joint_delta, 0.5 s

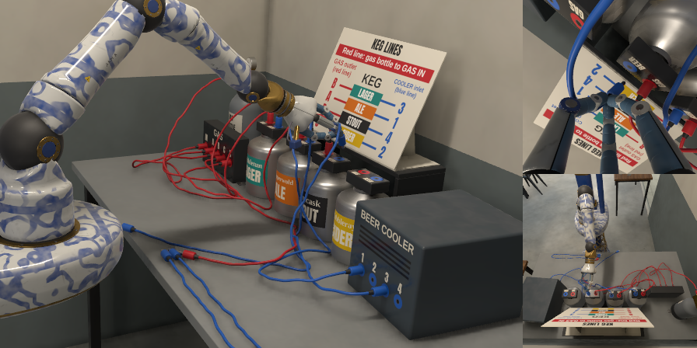R joints -25 42 -15 89 53 -15 -136, 786 112 1039, 88 -8 -46, 0 99 -17, 1, tips 0 -12 146, 2 2 146, -10 4 148. Torso joints 545. Base. Camera -122 -1206 1478, 45 83 -33, 89 -46 6

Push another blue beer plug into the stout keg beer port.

R332436271581683673417499t500505498i494496497m509497495 B500500500
